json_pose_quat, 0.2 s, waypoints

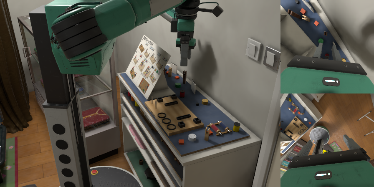R 467 -305 559, 0 0 -100, 0 -100 0, 110. L 484 525 218, 6 17 -98, 96 -29 1, 34. Base. Camera 460 -1191 911, -13 86 -49, 99 14 -2
{"right": {"position": [0.467, -0.305, 0.559], "rotation": [0.000, 1.000, 0.000, -0.001], "gripper": 0.110}, "left": {"position": [0.484, 0.525, 0.218], "rotation": [0.052, -0.800, -0.593, -0.075], "gripper": 0.034}, "base": [0.000, 0.000, 0.000]}

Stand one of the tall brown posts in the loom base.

{"left": {"position": [0.485, 0.554, 0.178], "rotation": [0.058, -0.802, -0.589, -0.082]}, "base": [0.000, 0.000, -0.001]}
